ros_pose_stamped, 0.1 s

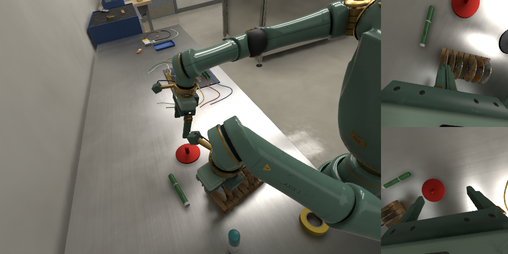R 680 -168 104, 26 5 -97, 14 -99 -1, 104. L 617 79 97, 12 -23 -97, -91 -42 -1, 0. Camera 663 347 560, -2 -73 -68, -98 16 -14
right_pose: {position: {x: 0.6801, y: -0.1681, z: 0.1036}, orientation: {x: -0.989, y: -0.066, z: -0.132, w: 0.014}}
right_gripper: {position: 0.1039}
left_pose: {position: {x: 0.6172, y: 0.0789, z: 0.0972}, orientation: {x: 0.837, y: -0.533, z: 0.111, w: 0.065}}
left_gripper: {position: 0.0003}

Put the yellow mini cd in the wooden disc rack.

right_pose: {position: {x: 0.6800, y: -0.1680, z: 0.1037}, orientation: {x: -0.989, y: -0.067, z: -0.132, w: 0.014}}
left_pose: {position: {x: 0.6172, y: 0.0786, z: 0.0910}, orientation: {x: 0.837, y: -0.533, z: 0.111, w: 0.065}}
left_gripper: {position: 0.0000}
